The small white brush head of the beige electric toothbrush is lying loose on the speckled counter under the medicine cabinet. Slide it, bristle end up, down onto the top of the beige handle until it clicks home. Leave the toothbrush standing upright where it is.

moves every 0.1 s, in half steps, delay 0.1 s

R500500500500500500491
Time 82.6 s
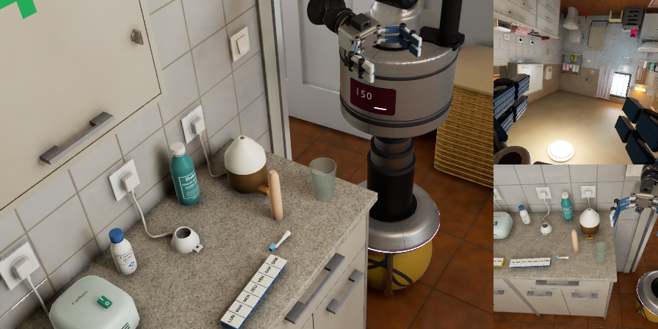C539 R565676544551512415586488550120e559595623

R494508488500494508500
R484520470500484520482
R469536451499470534500
R453550437499460548484
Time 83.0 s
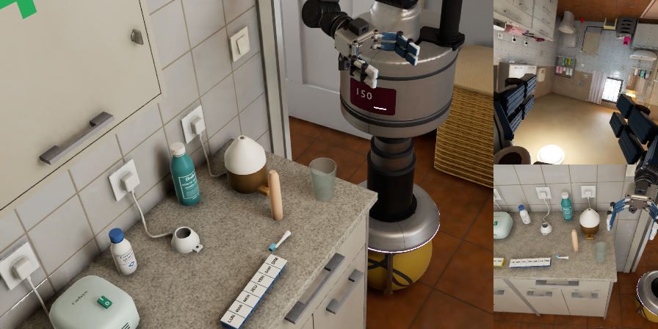C539 R563679540557517419582496557104e557596620

R439564431499454558500
R429574433497452564485
R421582439497450568500
R415584445499450568486
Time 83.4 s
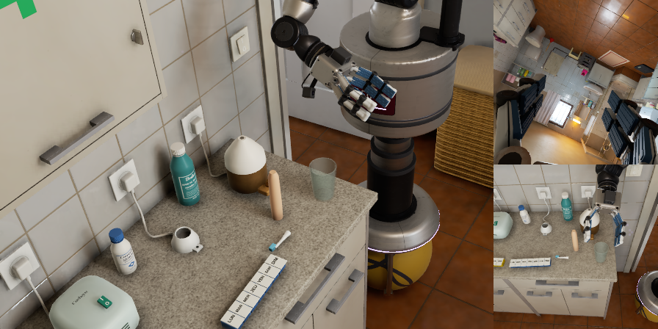C539 R550693526569544442552527581085e547606607

R411588451499448570500
R411590457499448570485
R411592465499446570500
R412594471499446568486
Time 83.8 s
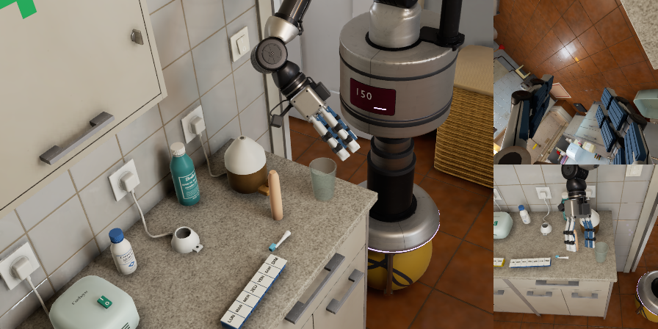C539 R532712516557576467499541591067e541620593

R412598477501444566500
R414600481505444566500
R418602487507446564500
R422604495507446558500
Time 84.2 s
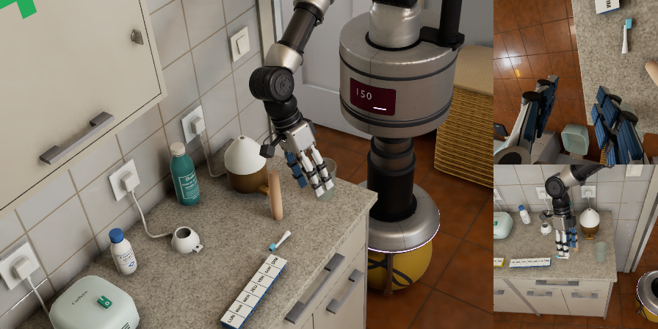C539 R513733511525596486445525580056e539634582

R434602501507456546500
R450592505505472530500
R468572509502486518500
R480550510500494510500
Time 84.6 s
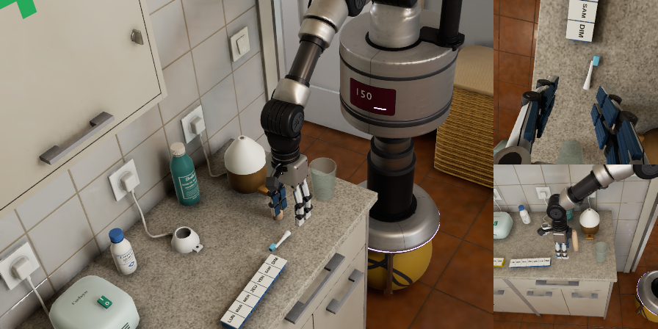C539 R500754511499600494421503561056e539647575

R490530508500498506500
hold
R500502500
hold
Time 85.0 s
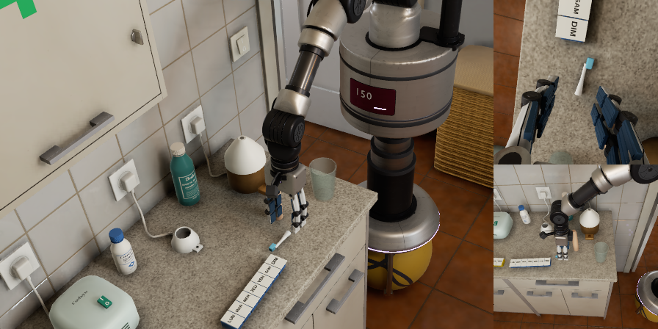C539 R498759512496600494420500560056e538651574

R500500500500500500494
R496510500
R488526498500500500488
R484540498
R486544496500502500492
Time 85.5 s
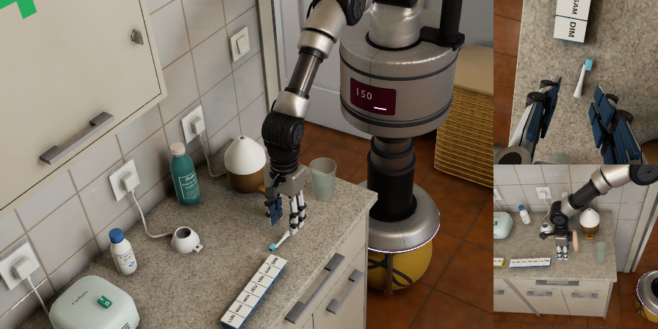C539 R497761512496600494420500560045e537653574

R492538496
R496532498500500500491
R496526498
R498520500
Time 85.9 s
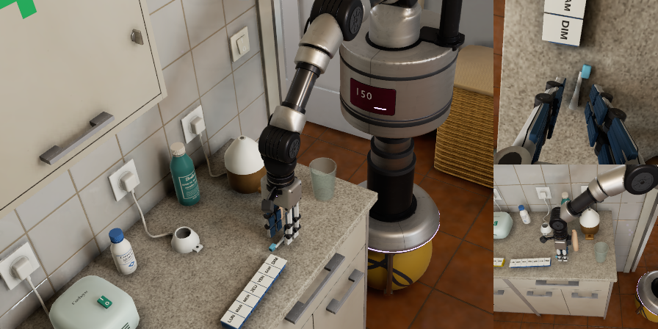C539 R495770512496600495420500560034e536662573

R500512500
R500504500
hold
hold
